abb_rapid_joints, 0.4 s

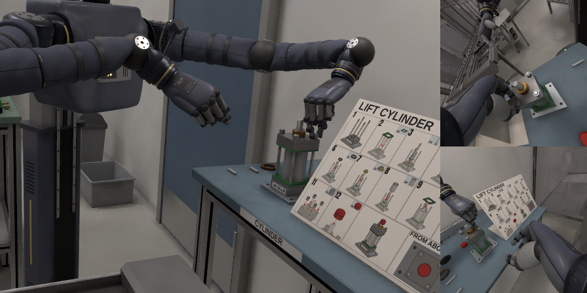R joints 77 55 -74 132 47 -59 110, 495 -64 205, 12 70 -71, 99 -17 0, 11, tips 15 28 124, 15 65 125, 6 43 74, -10 40 66, -21 39 60. L joints 86 24 -70 46 112 -97 -88, 631 162 166, 5 -3 -100, 38 93 -1, 1, tips 14 -35 124, 16 -58 126, 7 -44 63, -10 -41 57, -22 -41 52. Torso joints 677. Base. Camera 1055 -956 427, -51 82 -26, 84 54 9
T_ROB_R: MoveAbsJ [76.6,55.0,-73.8,131.9,47.4,-58.7,109.6], vmax, fine, tool0;
T_ROB_R: g_MoveTo 11.2;
T_ROB_R: Set_thumb [14.7,27.9,124.4];
T_ROB_R: Set_index [15.0,65.1,125.0];
T_ROB_R: Set_middle [6.2,43.2,73.9];
T_ROB_R: Set_ring [-9.6,40.1,65.7];
T_ROB_R: Set_little [-20.9,39.2,59.5];
T_ROB_L: MoveAbsJ [85.9,24.1,-70.0,45.6,112.3,-97.0,-88.0], vmax, fine, tool0;
T_ROB_L: g_MoveTo 0.8;
T_ROB_L: Set_thumb [14.3,-35.2,124.1];
T_ROB_L: Set_index [15.8,-57.7,125.7];
T_ROB_L: Set_middle [6.7,-44.5,62.8];
T_ROB_L: Set_ring [-10.1,-41.3,56.6];
T_ROB_L: Set_little [-21.5,-41.2,51.6];
Set_torso [676.8];
Set_base [0.0,0.0,0.0];

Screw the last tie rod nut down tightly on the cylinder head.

T_ROB_R: MoveAbsJ [76.6,55.1,-73.8,132.0,47.5,-58.7,109.7], vmax, fine, tool0;
T_ROB_R: g_MoveTo 11.5;
T_ROB_R: Set_thumb [14.8,27.8,124.4];
T_ROB_R: Set_index [14.9,65.0,125.0];
T_ROB_R: Set_middle [6.6,43.4,73.5];
T_ROB_R: Set_little [-21.6,39.3,59.5];
T_ROB_L: MoveAbsJ [88.3,16.7,-71.2,32.5,110.6,-106.9,-103.8], vmax, fine, tool0;
T_ROB_L: g_MoveTo 0.1;
T_ROB_L: Set_thumb [17.3,-51.6,118.1];
T_ROB_L: Set_index [18.6,-39.8,119.1];
T_ROB_L: Set_middle [6.7,-45.3,62.4];
T_ROB_L: Set_ring [-10.0,-43.7,55.3];
T_ROB_L: Set_little [-21.4,-41.8,51.0];
